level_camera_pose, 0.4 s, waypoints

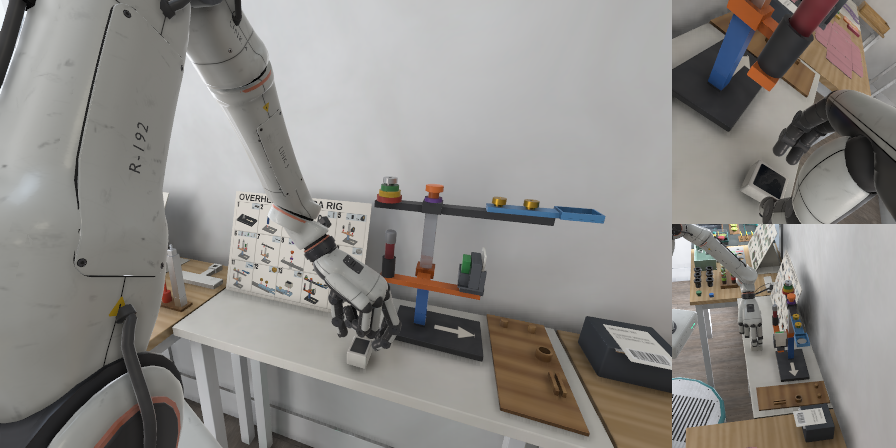R 54 414 527, 0 100 0, 93 0 -36, 55, tips 21 28 177, 34 104 178, 9 105 178, -14 57 93, -30 56 85. Camera 481, 0 31 95, 100 -1 0
R514603382500600500593500464055t500500500i500500500m500500500r500500500l500500500

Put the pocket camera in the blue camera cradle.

R514611381500600500594500465055l501500499
